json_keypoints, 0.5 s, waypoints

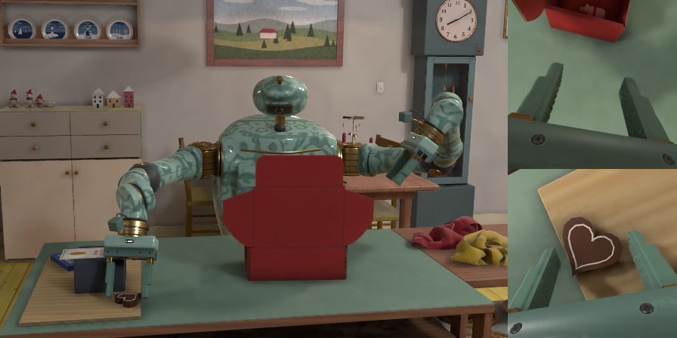R 758 -441 30, 44 -10 -89, -20 -98 1, 67. L 585 222 233, -3 -59 -81, -100 8 -2, 56. Base. Camera 2117 -384 545, -97 16 -18, 16 99 1
{"right": {"points": [704.6, -429.2, 136.6, 766.3, -398.0, 29.2, 749.2, -483.7, 30.0]}, "left": {"points": [589.2, 293.0, 329.9, 547.1, 225.1, 232.7, 623.0, 219.0, 233.9]}, "base": [0.0, 0.0, 0.000]}

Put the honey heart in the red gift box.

{"right": {"points": [704.1, -428.9, 133.3, 765.9, -401.7, 26.0, 749.8, -481.4, 27.4]}, "left": {"points": [589.7, 292.6, 330.0, 547.5, 224.7, 232.7, 623.4, 218.6, 233.9]}, "base": [-0.1, 0.1, 0.000]}
